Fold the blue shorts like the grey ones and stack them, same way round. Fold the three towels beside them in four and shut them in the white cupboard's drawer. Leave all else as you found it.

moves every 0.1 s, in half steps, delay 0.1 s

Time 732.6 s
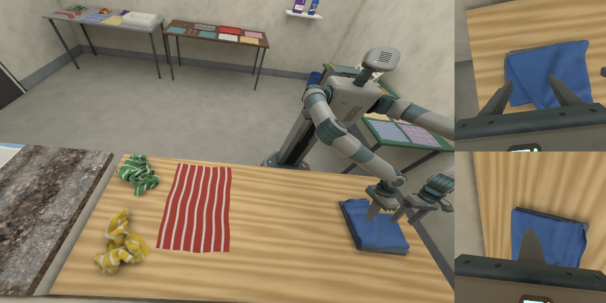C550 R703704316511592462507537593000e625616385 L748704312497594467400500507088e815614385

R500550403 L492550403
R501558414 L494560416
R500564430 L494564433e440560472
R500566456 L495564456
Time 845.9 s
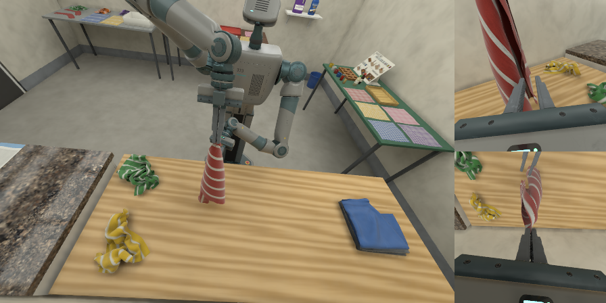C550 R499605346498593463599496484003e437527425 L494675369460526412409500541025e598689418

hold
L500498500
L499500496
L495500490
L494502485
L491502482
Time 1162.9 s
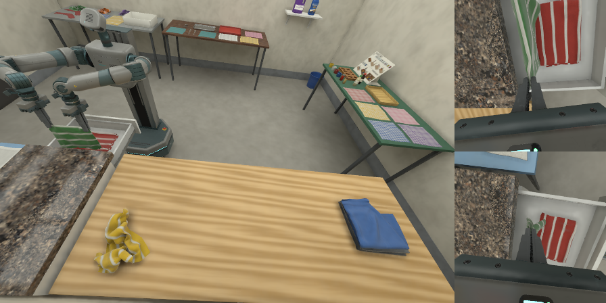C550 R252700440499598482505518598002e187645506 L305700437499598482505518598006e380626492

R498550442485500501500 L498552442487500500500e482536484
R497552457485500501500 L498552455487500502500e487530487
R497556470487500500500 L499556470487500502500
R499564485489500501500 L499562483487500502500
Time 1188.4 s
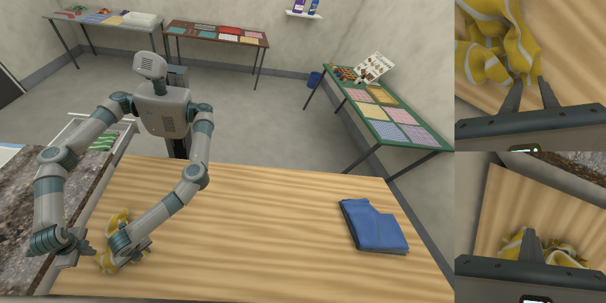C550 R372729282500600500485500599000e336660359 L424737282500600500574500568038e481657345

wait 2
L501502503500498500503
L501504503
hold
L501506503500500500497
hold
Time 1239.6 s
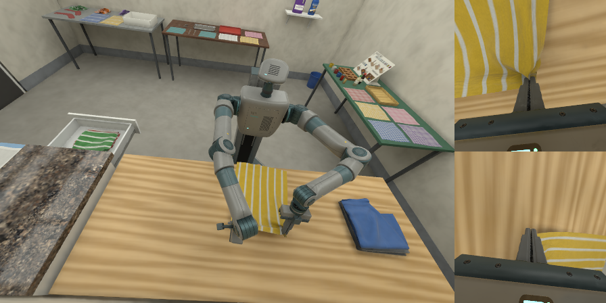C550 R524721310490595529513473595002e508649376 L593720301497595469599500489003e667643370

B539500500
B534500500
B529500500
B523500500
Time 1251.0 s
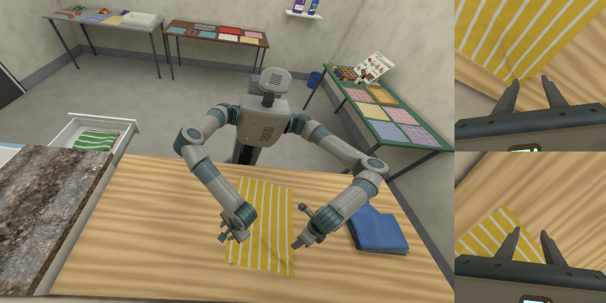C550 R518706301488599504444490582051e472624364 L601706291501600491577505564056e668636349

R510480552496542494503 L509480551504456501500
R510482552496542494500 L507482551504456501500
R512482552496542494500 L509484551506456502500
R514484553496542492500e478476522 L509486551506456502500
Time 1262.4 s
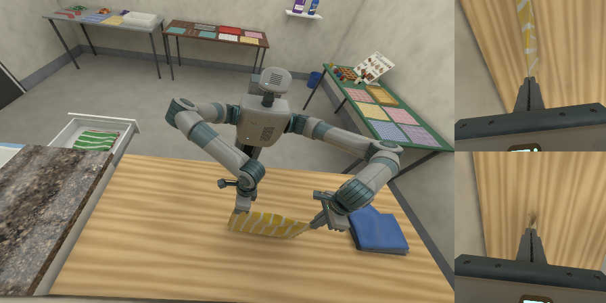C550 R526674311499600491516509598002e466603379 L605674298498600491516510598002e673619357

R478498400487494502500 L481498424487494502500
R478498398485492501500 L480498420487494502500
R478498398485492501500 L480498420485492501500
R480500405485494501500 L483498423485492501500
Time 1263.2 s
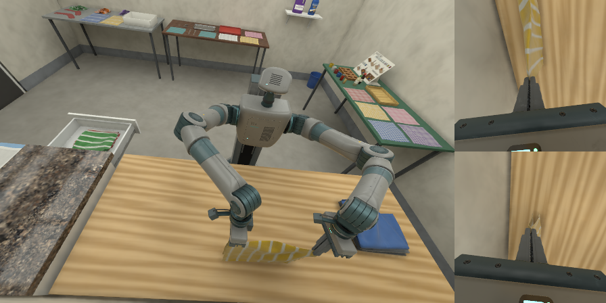C550 R520675282498598478508522597002e475611370 L600675275498597478509522597002e661620352

R497570476489500503500e496530486 L497568478489498501500
R501570498489500501500e483522494 L498568499491500501500
R502560526e470510507 L502560526491500501500
R503550549492500499500 L505550550493500502500
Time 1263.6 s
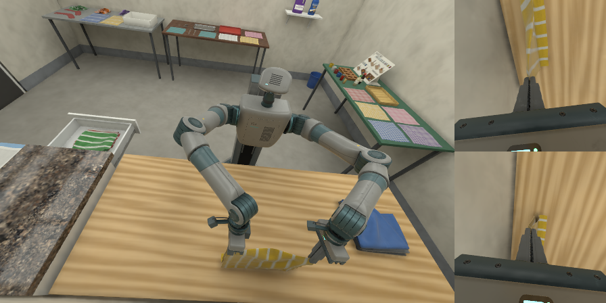C550 R519685277497596472508528596002e474615368 L599685271498596472508528596002e661625350

R505540569 L505542569493500502500
R506532578494500500500 L506534578e551506519
R507524576 L505524575496500501500e546498521
R504514564 L504514564
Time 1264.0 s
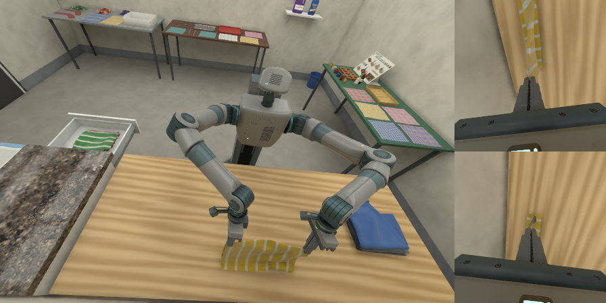C550 R520692287497595469508532595002e467613372 L600692281497595468508532595002e670627352

R502508545 L503506543
L503502524
hold
hold
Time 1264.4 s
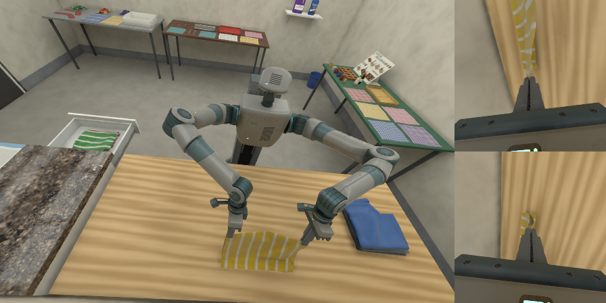C550 R520693294497595468508532594002e463612375 L601693287497595468508533594002e674626355

hold
hold
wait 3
R499486502 L499486502
R499470502 L499470502500500500500
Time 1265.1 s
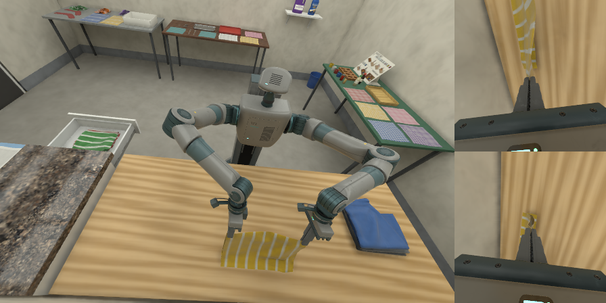C550 R520693294497595468508532595002e463612375 L601693287497595468508532594002e675626355

R500450500500498500500 L498450499502500501500
R500436500502498501500 L498436499
R499430497504500499500 L497428497504500499500
R500428494504500499500 L498428493
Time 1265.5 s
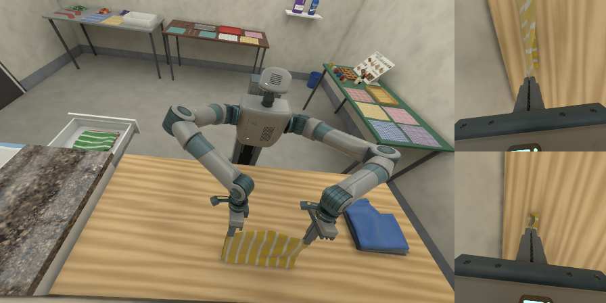C550 R520686294498595469507531595002e463610376 L601686287497595469508531595002e674623355

R499434491e523482499 L499434491504500499500e471472499
R499440489504500501500 L497440489504500499500
R499448489504500501500 L499448489
R500456487 L498456487504500499500
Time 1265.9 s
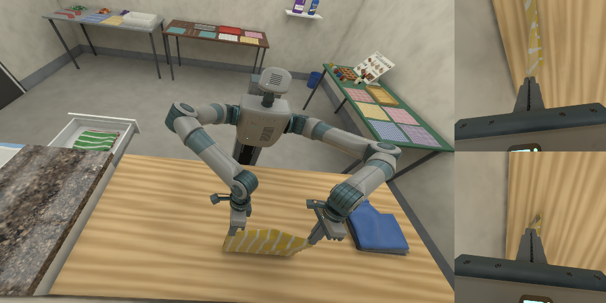C550 R520676292498596471508529596002e466606377 L601676285498596472508528596002e671619356

R499468485503500499500 L499468485
R498478480503500499500 L497478482
R496488473 L496488473
R497494463 L495494463
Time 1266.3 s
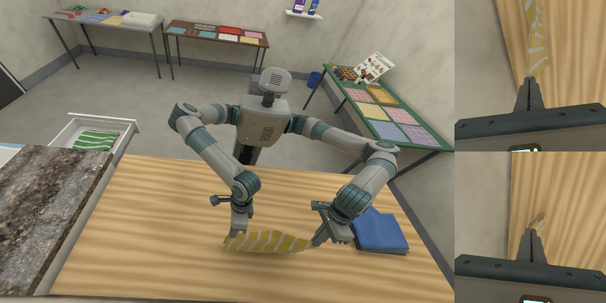C550 R520672290498596473508527596002e469606376 L600672283498596473508527596002e667617355

R495496450 L496496448
R495498439 L495498437
R494498433 L494498433e438514471
R496498436 L493498437e438510476
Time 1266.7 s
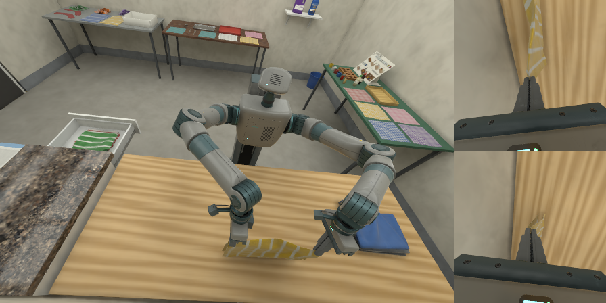C550 R519671282498597474508526596002e474608372 L600671276498597474508526596002e661619352

R494498448497500501500 L496498448
R495500463 L497500463
R497514482 L499514483
R501530498496500501500 L501530498496500501500
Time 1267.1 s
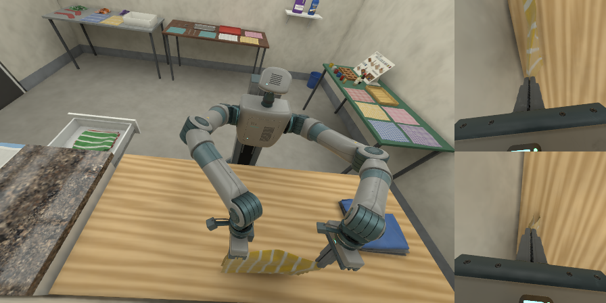C550 R519671272498597474508526596002e481612367 L599671266498596474508526596002e654620350

R500540513496500501500 L502540513
R501540523496500501500 L503540524496500501500
R503534537 L503536535
R504530546496500499500e465494516 L502530545
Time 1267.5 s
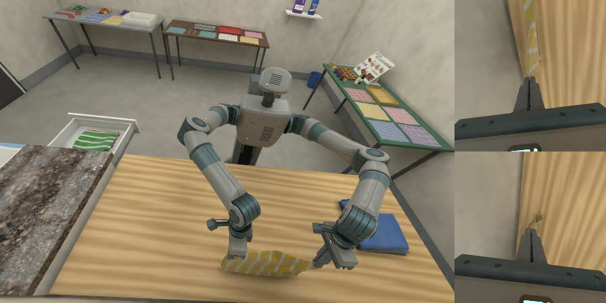C550 R519677274497596472507528596002e478614367 L599677267498596472508528596002e657622349

R502528551 L502528551
R504528552 L502524553497500501500
R502526551498500499500 L504524552e536502512
R505526550497500501500 L503526549497500501500
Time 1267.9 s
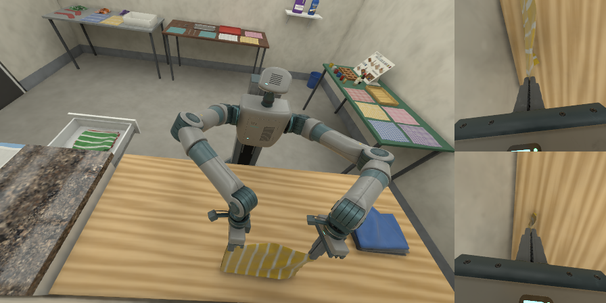C550 R519682281498595470508530595002e472612370 L599682274498595470508530595002e664623351

R503526549 L505526550
R503526549497500501500 L503526549498500499500
R503524549 L505524550
R503524549496498499500 L503524549497500501500
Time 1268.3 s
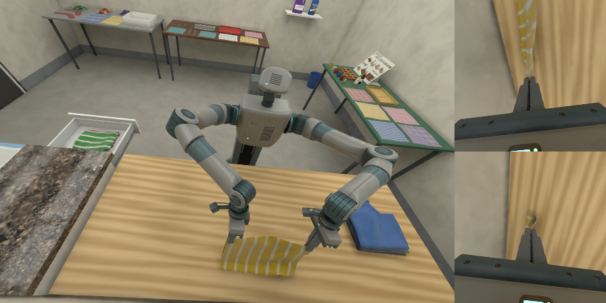C550 R520687288497595469508531595002e467610373 L600687282497595469508531595002e670623353

R503522547 L504522546497500501500
R503520543 L503520541
R501514534498500499500 L501514534498500499500
R500512525 L502510526
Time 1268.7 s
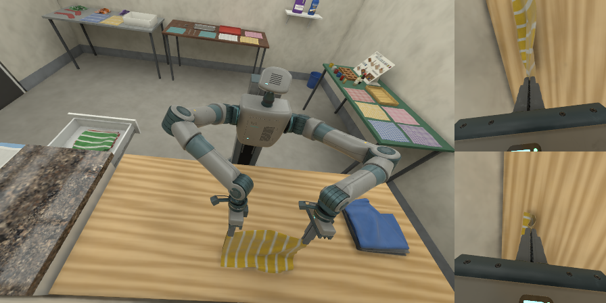C550 R520690295498594467507533594002e463610376 L601690288497595468508532594002e675624355

R501506517 L501506517
hold
hold
hold
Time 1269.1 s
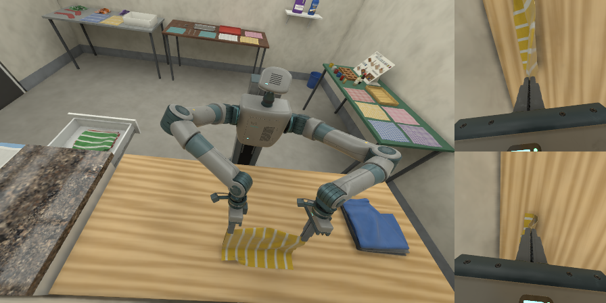C550 R521692298498594467507533594002e461610377 L601692291497595468508533594002e676625356

hold
hold
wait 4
R501506511 L501504511
R501514521e502498501 L501514521e506502502
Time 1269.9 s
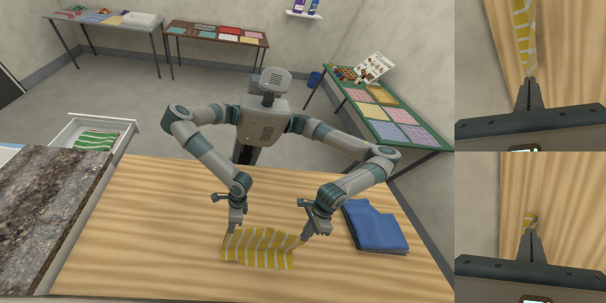C550 R521692298498594467507533594002e461610377 L601692291497595468508532594002e676625356

R503526537 L503526537e513508504
R503534547 L503536549497500501500e518506508
R503542556 L505542556e523514507
R504546560 L504546560
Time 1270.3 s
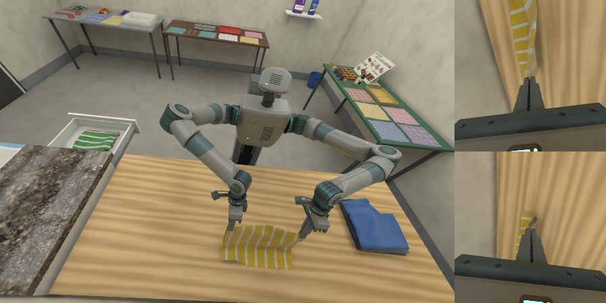C550 R521695302498594467507533594002e460609378 L601695295497594467508533594002e678625357

R503548562 L504546560
R505548563 L505548561
R505548561 L505548563500500500500
R505548561 L505548563
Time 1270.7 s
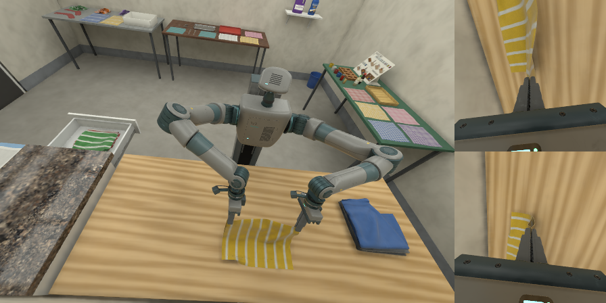C550 R522703311498594467507533594002e458610380 L602703304497594466508534594002e682627358

R505548561500502500500 L505548561
R504548560 L504548560
R504548560e500510494 L504548560e509518499
R504548560 L504548560
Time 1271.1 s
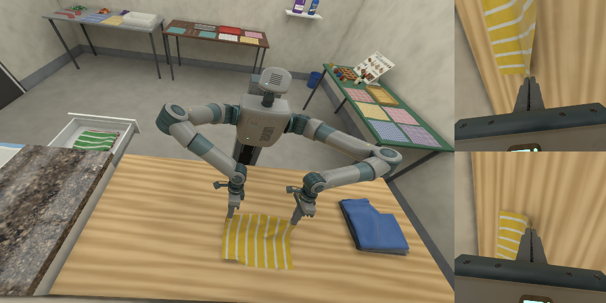C550 R523710320497594467508533594002e456611380 L603711314497594466508534594002e685631359

R504548560 L504548560
R505548561e492534487 L505548561
R504548560e484550484 L504548560
R504548560e485554482 L504548560
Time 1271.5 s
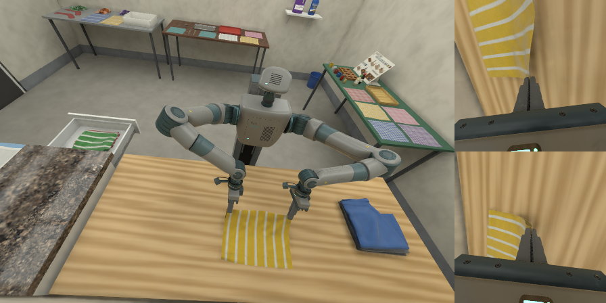C550 R523717328497594466508534594002e456613379 L603717322497594466508534594002e687634359

R504548560 L504548560
R504548558 L504548560
R505546556 L505546556
R505540550 L505540550
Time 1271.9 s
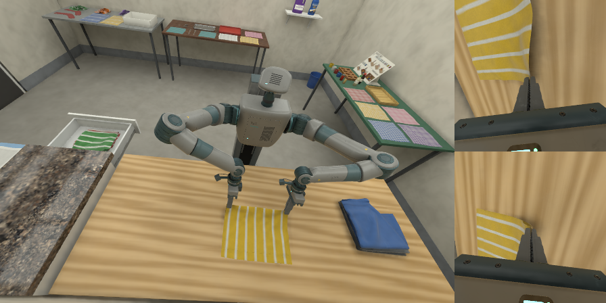C550 R524726338497594467508534594002e453621376 L604726332497594466508534594002e687638358

R503532541 L504532539
R503524530 L503524530
R502514520 L500514519
R501506511
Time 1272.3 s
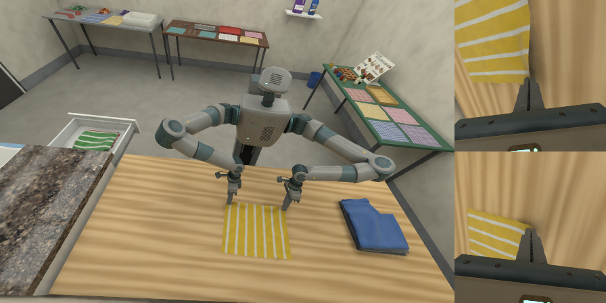C550 R525732345497594467508533594002e454625374 L605732338497594466508534594002e687643357

hold
L499500502498500499500
L499498502
R499498502497500501500
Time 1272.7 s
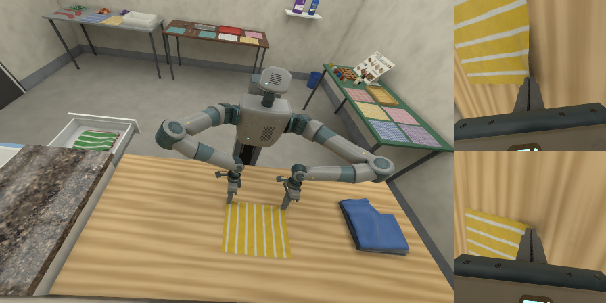C550 R525733346497594467508533594002e454626374 L605733340497594466508534594002e687643357

hold
hold
hold
R499500502500500500514 L499498502500500500514
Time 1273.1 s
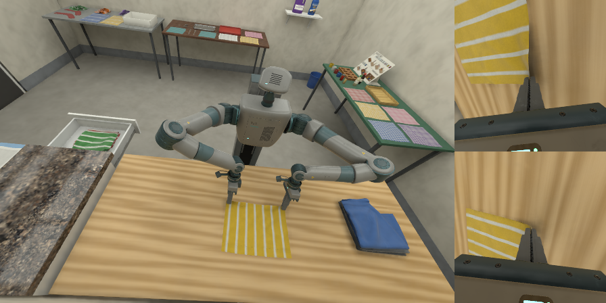C550 R525733346497594466508534594002e454626373 L605733340497594466508534594002e687643356

hold
hold
hold
hold
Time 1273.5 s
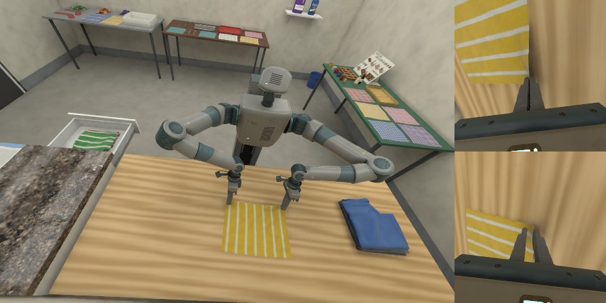C550 R525733346497594466508534594016e454626373 L605733340497594466508534594002e687643356

hold
R499498502500500500512 L501498503500500500512
hold
hold
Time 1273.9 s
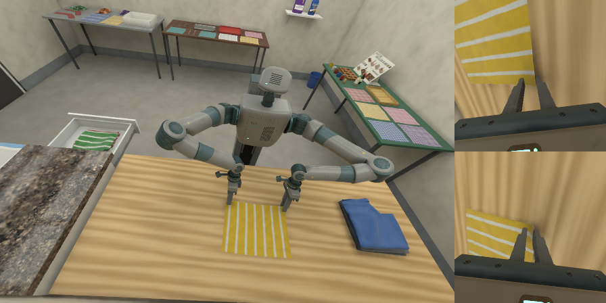C550 R525733346497594466508534594016e454627373 L605733340497594466508534594028e687643356

L499498502
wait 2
R501486509e505486504 L501488509
R503474518 L503474518
R505454525 L503454524e507466511
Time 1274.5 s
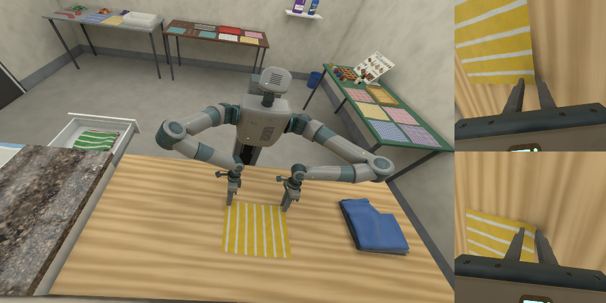C550 R525733346497594466508534594028e454626373 L605733340497594466508534594028e687643357

R505440525502498501503 L502440526500500500503e506454515
R501432517509498499503 L501432515507500498503e507446517
R499428504515500499505 L501428504515500499505e506446521
R497428489520500498500 L497426491521500499500
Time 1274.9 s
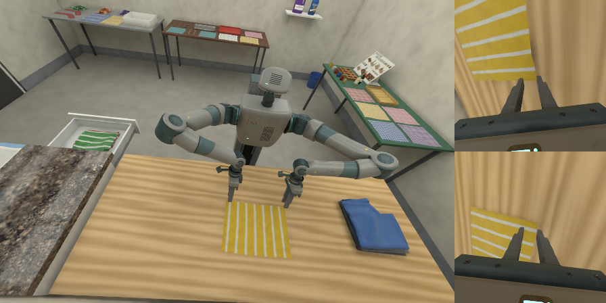C550 R525725350497594467507533594031e454619377 L605725343497594466508534594031e688637359

R499428479522500497505 L496428480523500499506
R497434470522500497500 L495434471521500499500
R497440465520500498504 L495440465520500498500
R497452465515500499500 L495452465515500499500
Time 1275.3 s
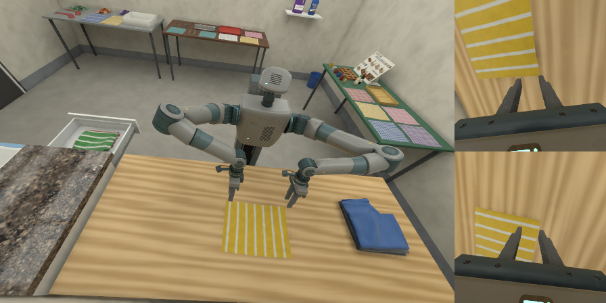C550 R525714347498598478508522597041e452613382 L605714340498597478508522597042e689630362

R497464470511500499500 L495464471513500500500
R500478481 L497478482
R499488491504500499500e505496497 L499486491502500501503
L499494497500500500500
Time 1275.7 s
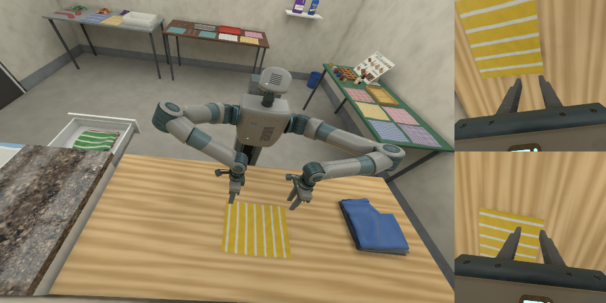C550 R524708342499599485508515599045e452612383 L604708335498599486508514599042e687627362

hold
R499498502 L499498502
hold
hold
